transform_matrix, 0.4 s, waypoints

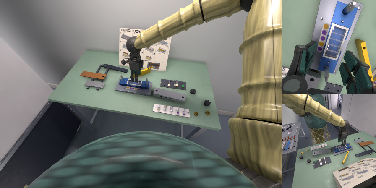R 693 1 124, 0 0 -100, 97 -24 0, 63. Base. Head -3 54. Camera 124 -4 694, 59 -3 -81, -5 -100 0
matrix: 0.243 0.970 -0.001 0.693 0.970 -0.243 0.002 0.001 0.002 -0.001 -1.000 0.124; gripper: 0.063
base: 0.000 0.000 0.000
head: -0.055 0.940

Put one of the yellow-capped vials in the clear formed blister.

matrix: 0.243 0.970 -0.002 0.618 0.970 -0.243 0.002 -0.052 0.002 -0.003 -1.000 0.126; gripper: 0.058
